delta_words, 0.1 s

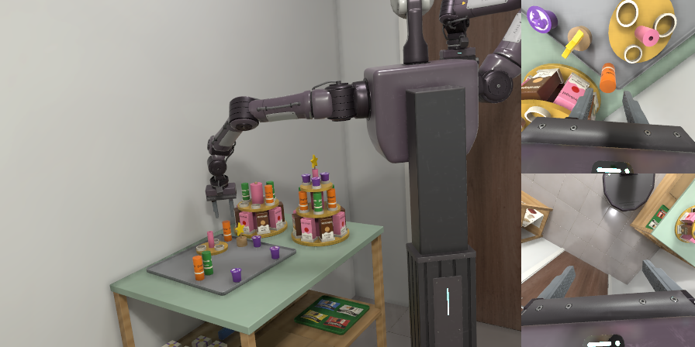R 679 208 1918, 0 100 0, -100 0 -1, 110. L -202 617 1961, 1 98 21, -100 0 3, 48. Base. Camera 730, -2 23 97, 99 10 0

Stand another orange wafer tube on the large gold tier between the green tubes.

R right 0 tipaway 0 L down 4 tipaway 0 B500500500
